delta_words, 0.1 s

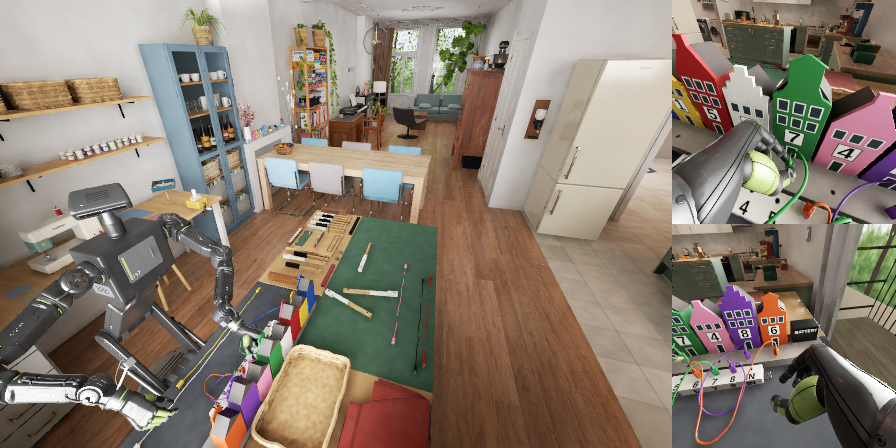R -546 961 485, 42 79 45, 73 0 -69, 10, tips 15 29 124, 15 64 126, 6 44 74, -10 40 66, -22 40 59. L -326 1001 685, 17 78 -61, -96 -1 -29, 2, tips 17 -34 124, 16 -57 126, 7 -45 62, -10 -43 56, -22 -42 50. Base. Camera 1077, -1 51 86, 100 2 0

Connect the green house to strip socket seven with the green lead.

R away 1 open 1t499499500i500500500m500500500r500500500l500500500 L up 1 away 1 close 2t501489497i502512496m500500501r500500500l500500500 B500500500
